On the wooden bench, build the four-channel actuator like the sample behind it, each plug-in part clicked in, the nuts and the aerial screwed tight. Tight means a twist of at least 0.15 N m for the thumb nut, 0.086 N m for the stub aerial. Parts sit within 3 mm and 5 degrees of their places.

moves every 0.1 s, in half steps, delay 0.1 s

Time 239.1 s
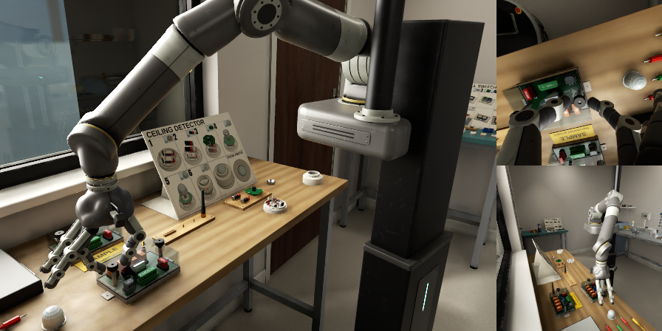C519 R431615429500600500423500436030t500472675i530624657m500525678r470625657e508482433

R499498502498396499500
R502500501500396500500
R500498500500396500500e484488530
R502500501501396498500
R500500500500398500500
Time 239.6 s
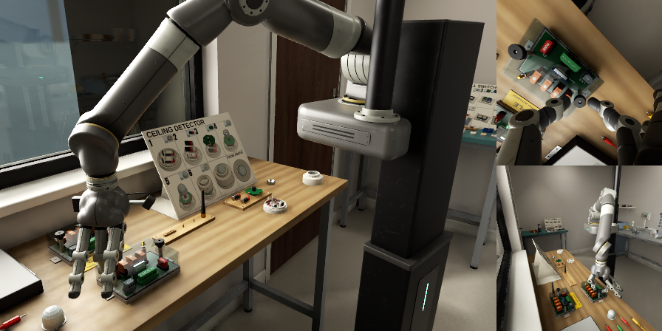C519 R431614429500600500512500401030t500472675i530624657m500525678r470625657e503478442

R500500500500398500500
R502498501500396500500e486494532
R500498500498396499500t500504500m500496500
R500500500498396499500
R499500502500416500500m500495500
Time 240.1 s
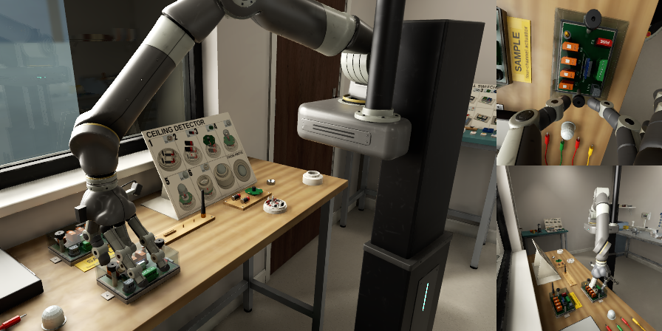C519 R431614428500600500590500457027t500474675i530624657m500524678r470625657e498476452

R502500501500460500500t500504500m500495500
R503500499500492500500t500504500m500501500
Rt500504500m500501500
Rt500505499i500498502m500491497r500499501
R502500501500520500500t500511495i500496504m500479492r500495504e504502486
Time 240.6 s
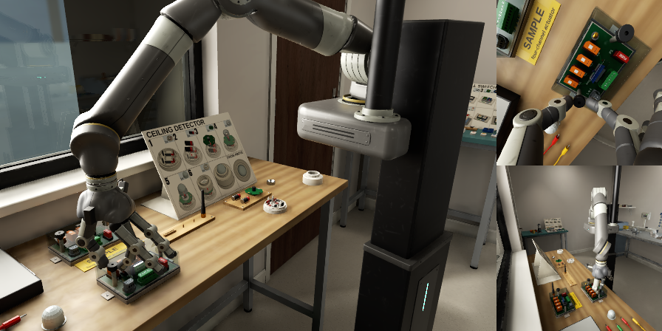C519 R431614429500600500599500484022t500477676i530624657m500522678r470625657e497476456

R503500499500562500500t500517492i500493506m500470487r500491507
R501500498500594500500i500492506m500473488r500492507
R500500500500604500500t500518493i500492506m500473488r500492506
R500498500500604500500i500492506r500492506e517504461
R500498500500604500500i500492505r500492505
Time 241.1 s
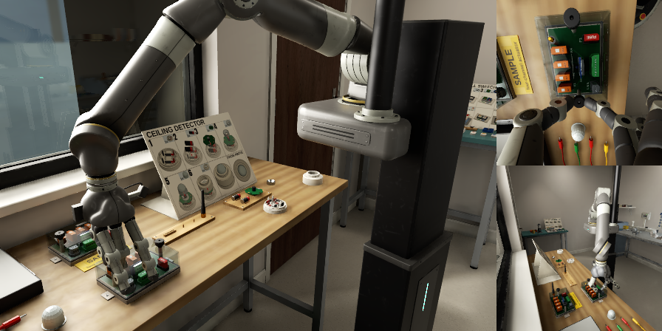C519 R431614429500600500571500430017t500479675i530616664m500519677r470616665e499477450

R499500502500604500500i500492505r500492505
R499498502500604500500t500517493i500492505r500492505e518510462
R499498502500604500500i500492505r500492505
R500500500502604501500i500492505r500493504
R501500503500604500500i500491504r500496502
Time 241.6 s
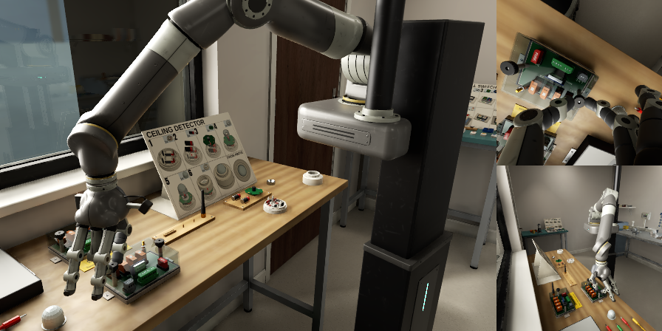C519 R431614428500600500469500405016t500479675i530603672m500519677r470602673e504479440

R501498503500604500500e519516465
R501500503500604500500i500495502r500498501
R501500503502604501500
R501498503500604500500e518524466
R501500503500604500500
